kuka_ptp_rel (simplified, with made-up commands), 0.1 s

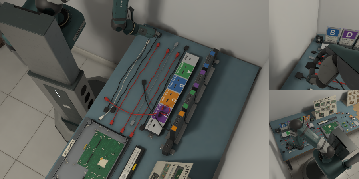R joints 61 56 134 -61 51, 308 -375 96, 59 -10 -80, -17 -99 0, 9, tips 18 30 107, 18 63 108, 6 45 63. Torso joints 768. Base. Camera -622 -756 1431, 39 23 -89, 38 -92 -7

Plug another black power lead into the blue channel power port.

PTP_REL {A1 0.17, A2 -0.13, A3 0.05, A4 0.05, A5 -0.06}
GRIP(0.0)
